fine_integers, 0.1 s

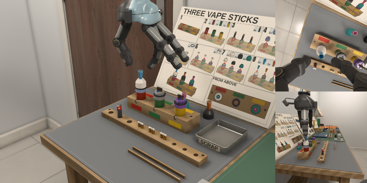R 661 281 160, 0 0 -100, 44 -90 0, 45, tips 0 -35 176, 30 124 157, 0 33 178, -30 125 157. Camera 145 -393 448, 54 73 -42, 79 -61 -3
66051,28090,15950,-30617,-7026,-71,4550,0,-3545,17577,3034,12447,15668,0,3335,17825,-3034,12451,15685

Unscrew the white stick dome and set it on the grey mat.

66051,28062,15221,-30623,-7003,-59,4074,0,-3345,17577,3034,12431,15689,0,2985,17775,-3034,12378,15735
